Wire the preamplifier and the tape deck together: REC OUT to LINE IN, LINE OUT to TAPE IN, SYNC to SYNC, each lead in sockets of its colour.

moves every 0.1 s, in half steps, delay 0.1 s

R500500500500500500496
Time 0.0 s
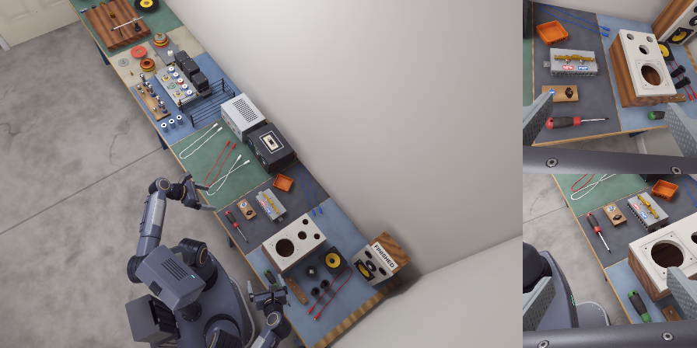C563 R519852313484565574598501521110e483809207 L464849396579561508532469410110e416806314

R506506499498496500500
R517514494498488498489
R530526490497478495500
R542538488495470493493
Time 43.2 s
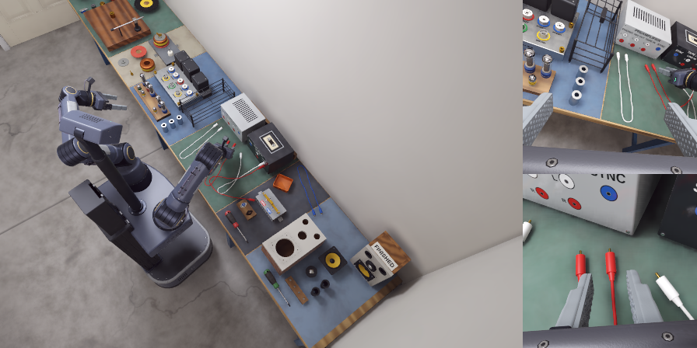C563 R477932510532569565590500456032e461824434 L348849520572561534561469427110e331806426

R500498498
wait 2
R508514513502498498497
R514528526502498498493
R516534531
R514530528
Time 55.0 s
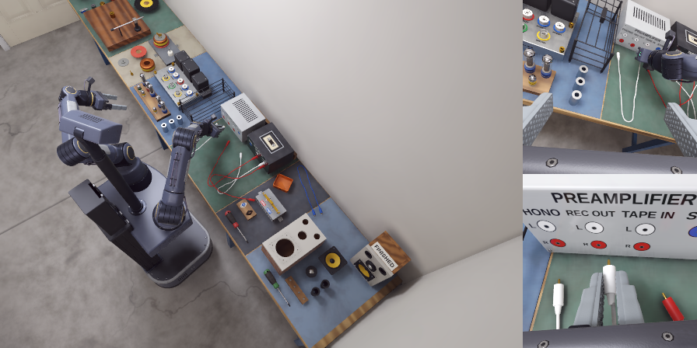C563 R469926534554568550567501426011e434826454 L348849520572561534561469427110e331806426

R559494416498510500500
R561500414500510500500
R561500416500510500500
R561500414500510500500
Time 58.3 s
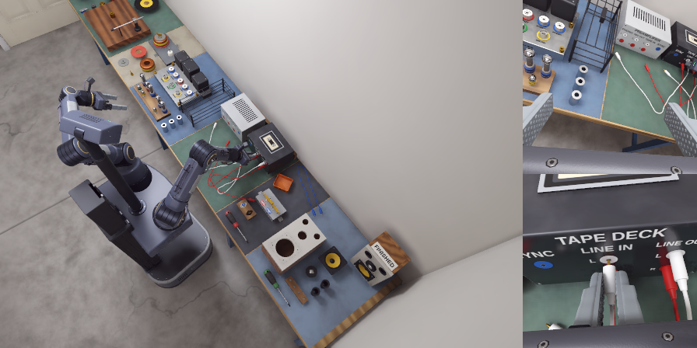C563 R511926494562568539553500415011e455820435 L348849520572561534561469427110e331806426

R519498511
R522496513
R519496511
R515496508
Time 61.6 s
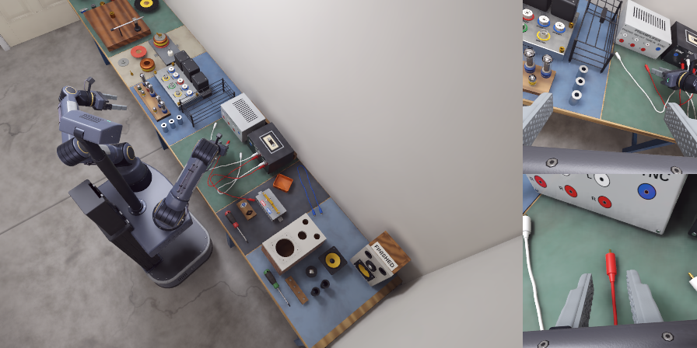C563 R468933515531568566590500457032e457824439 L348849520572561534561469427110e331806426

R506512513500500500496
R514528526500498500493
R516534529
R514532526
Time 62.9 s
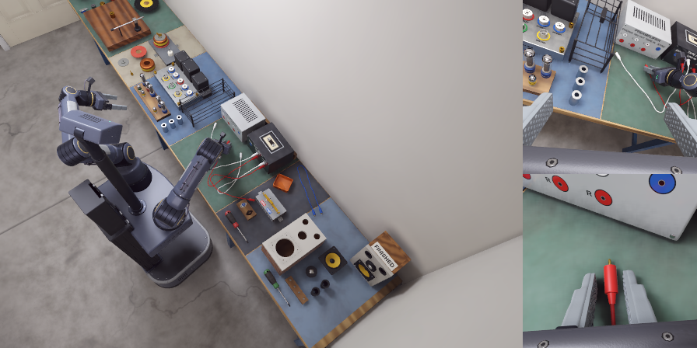C563 R472943523531569566591500458012e460834446 L348849520572561534561469427110e331806426

hold
hold
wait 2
R498482500502502500500
R495466503502506500500e465472503
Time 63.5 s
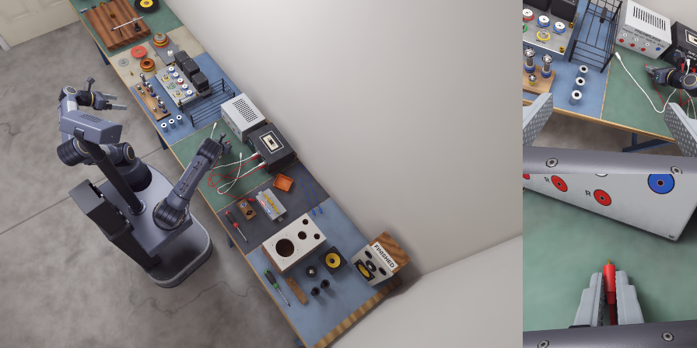C563 R472941523531569566590500457011e460833446 L348849520572561534561469427110e331806426

R489460517500518500500e428466522
R483466530498528500500e401474540
R480478539500534498500e385490554
R477488545500534498500e380510557
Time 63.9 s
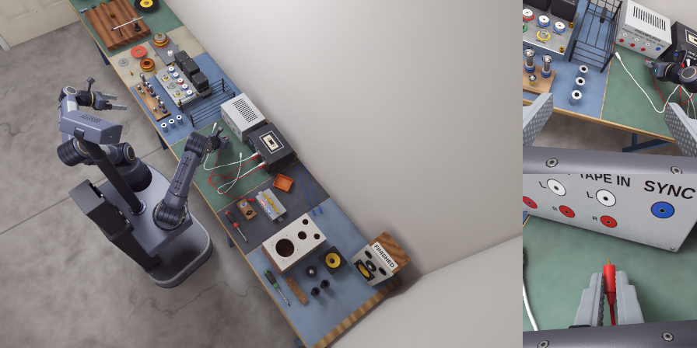C563 R469935529543569559581500441011e440828453 L348849520572561534561469427110e331806426

R475496547500534500500
R475498549502534500500
R479500543502532500500
R482504540502530500500
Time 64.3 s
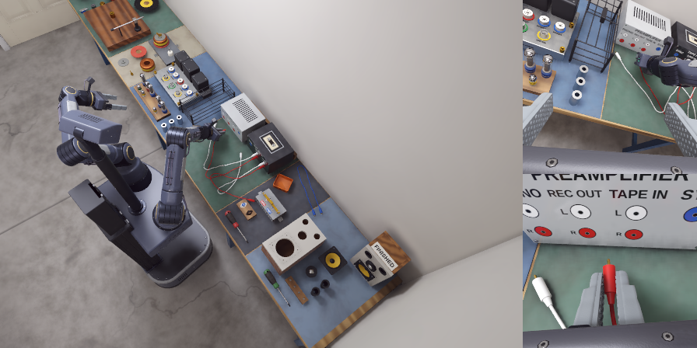C563 R464934541557568546562500422011e424834462 L348849520572561534561469427110e331806426

R493504533500518500500
R504502527500506500500
R506500515
R501498504
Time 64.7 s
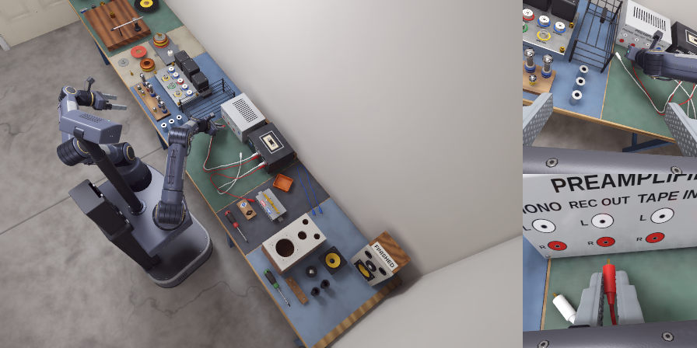C563 R464935547560568542558500418011e425840466 L348849520572561534561469427110e331806426

hold
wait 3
R503498496
hold
hold
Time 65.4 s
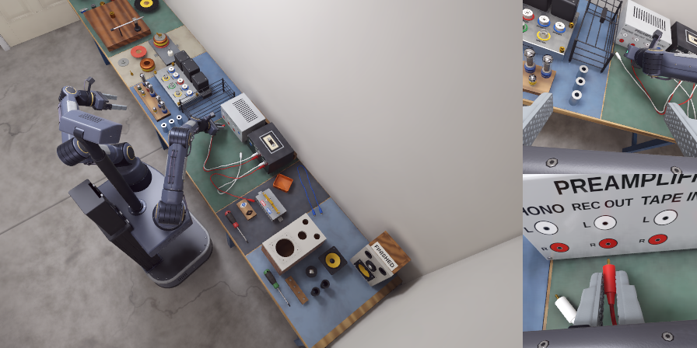C563 R464935547560568542558500418011e425840466 L348849520572561534561469427110e331806426

hold
R506496503500502502500
R511496506
R513498506
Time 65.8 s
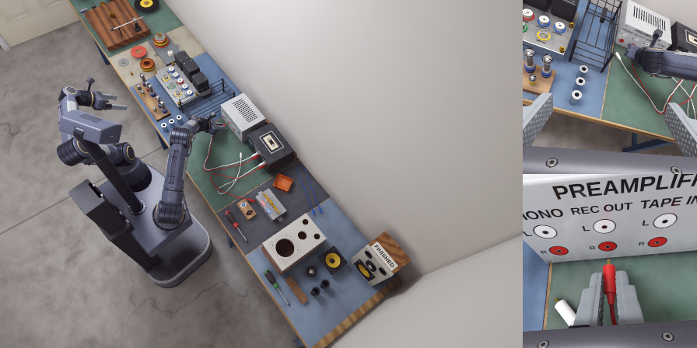C563 R466935548559569542557500418011e427841466 L348849520572561534561469427110e331806426

R511500506
R508498503
R506498501
R508498501500500502500
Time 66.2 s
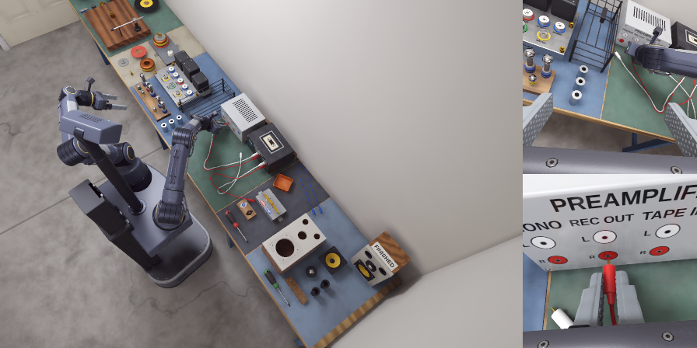C563 R467935549559569542557500418011e428842466 L348849520572561534561469427110e331806426

R510500503
R513498506
R515498508
R521498511
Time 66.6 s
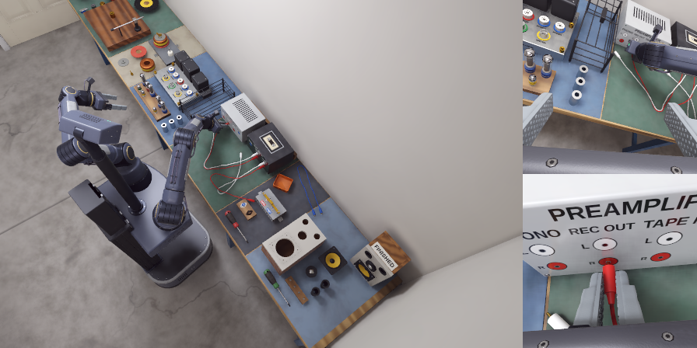C563 R469935550558570541557501418011e431843466 L348849520572561534561469427110e331806426

R524498514
R525496512
R517496509
R506498501
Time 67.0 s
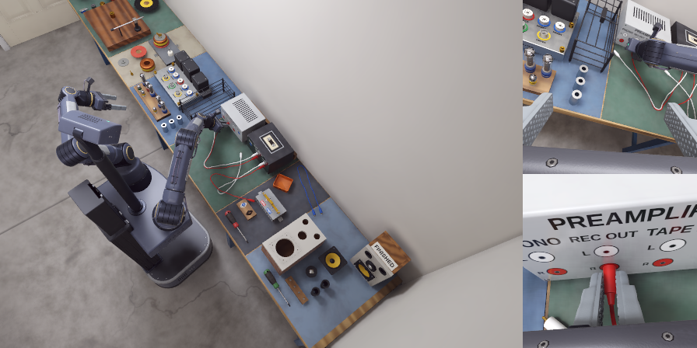C563 R470935551558571541557500418011e432844466 L348849520572561534561469427110e331806426

R499498494
R497498493
R497498493500502498500
hold
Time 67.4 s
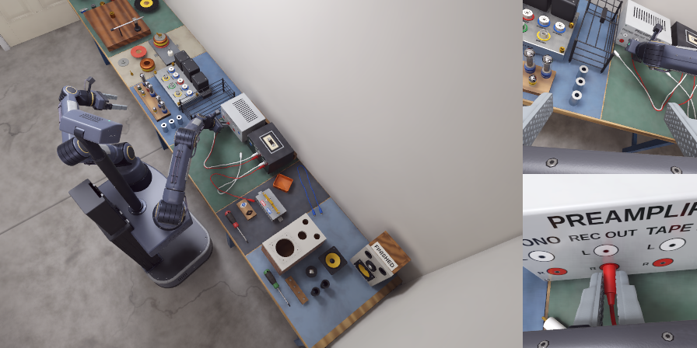C563 R470935551559569542557501418011e431844467 L348849521572561534561469427110e331806426

hold
R497498493500500500514
hold
hold
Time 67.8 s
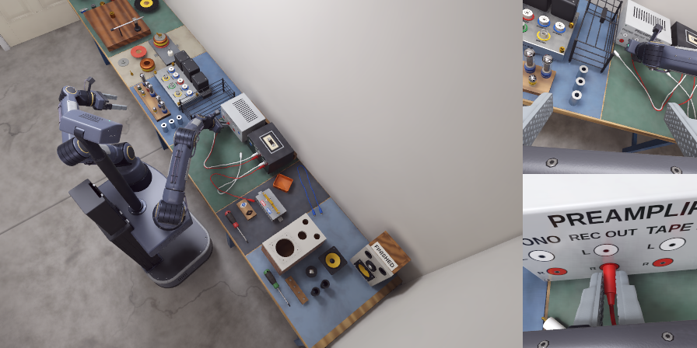C563 R470935551559569542558501418011e430844467 L348849520572561534561469427110e331806426

hold
hold
hold
R497490495
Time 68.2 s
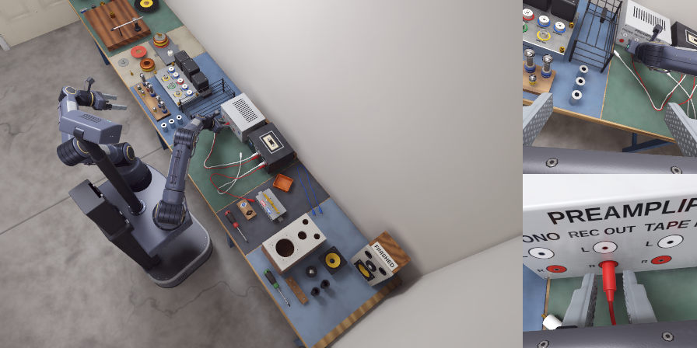C563 R469935550559569542557500418025e430844466 L348849520572561534561469427110e331806426

R487476490500498500500
R476468486500488500505
R464470486500474500500
R453480489500466500511e481456477
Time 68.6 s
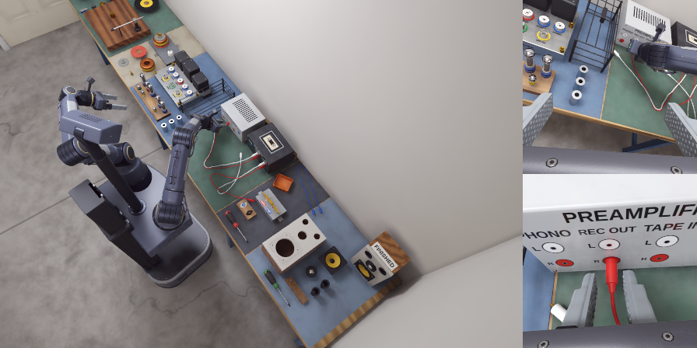C563 R464930548555569547565500424025e429836463 L348849520572561534561469427110e331806426

R447490492500464500500
R446500498500464500504
R447508504502462500500
R459514506502468500500
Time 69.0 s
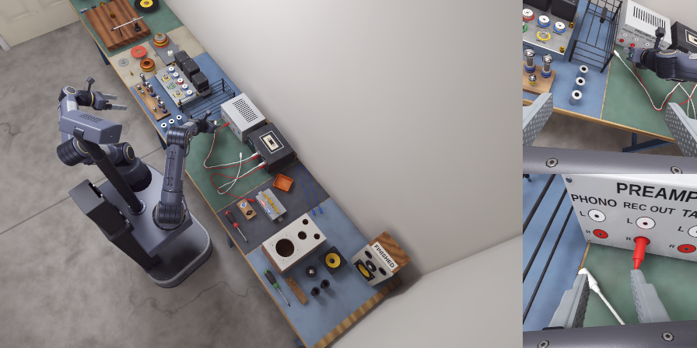C563 R452930548540568561584500445040e424831460 L348849520572561534561469427110e331806426

R478516509500478500500
R493514507500486500500
hold
hold
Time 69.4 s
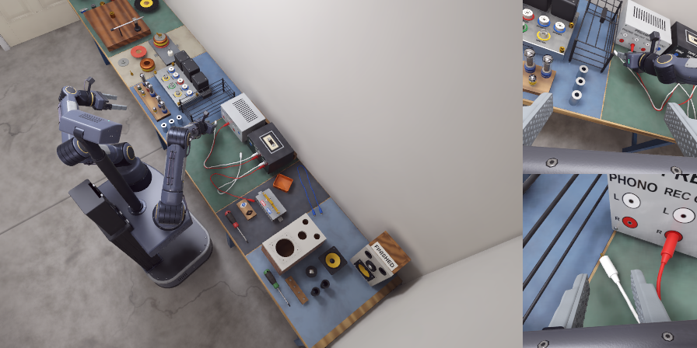C563 R450933550532568565590500455040e426833461 L348849520572561534561469427110e331806426

hold
R508512513500500500494e492518513
R514526528500498500491e490536525
R515534533e494544525
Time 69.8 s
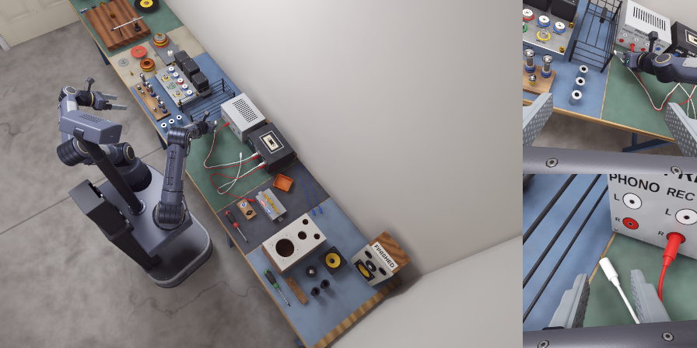C563 R451936553532569565590500456040e425836464 L348849520572561534561469427110e331806426

R514530526e499540522
R510526518e502532516
R506520511e506526513
Re503514507
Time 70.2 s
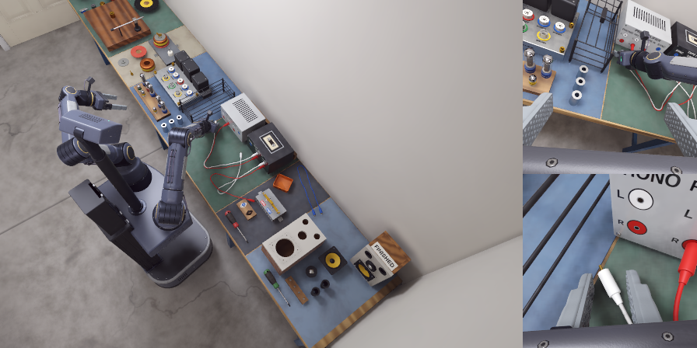C563 R453942558532569565590500456031e425844468 L348849520572561534561469427110e331806426

R500500500
hold
R500498498500500500469
hold
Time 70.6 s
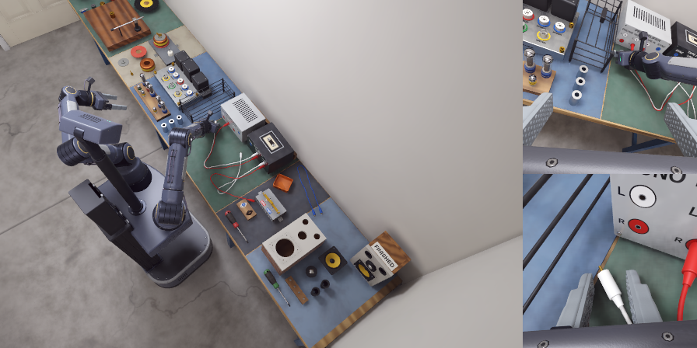C563 R453942558532569565590500456031e425844468 L348849520572561534561469427110e331806426

hold
hold
R499500496
hold
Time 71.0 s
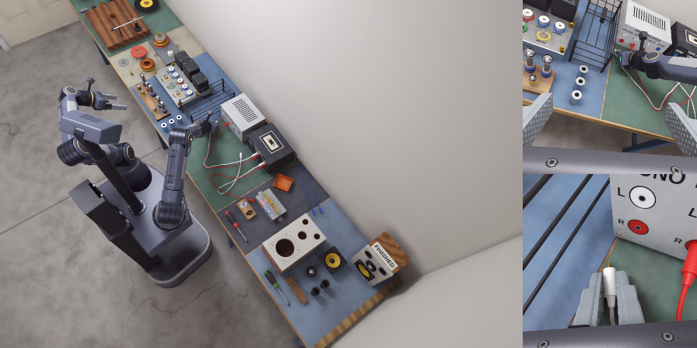C563 R453942558532568566590500456012e425844468 L348849520572561534561469427110e331806426

hold
hold
R503482492500504500500
R506466489500508500500
R513454484500520498500
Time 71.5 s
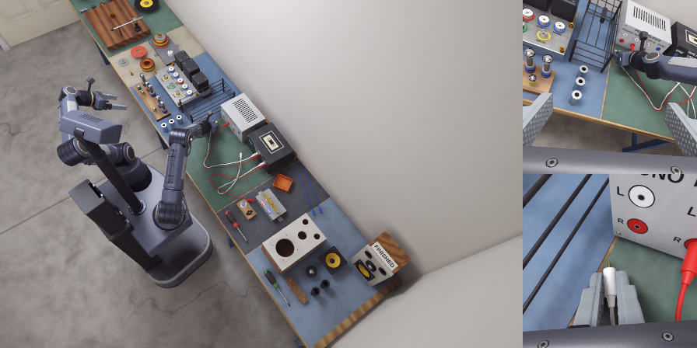C563 R454940558533569565589500454012e423842467 L348849520572561534561469427110e331806426

R518456474500532498500
R519456470500538500500
R519458468500538500500
R523462467500538500500
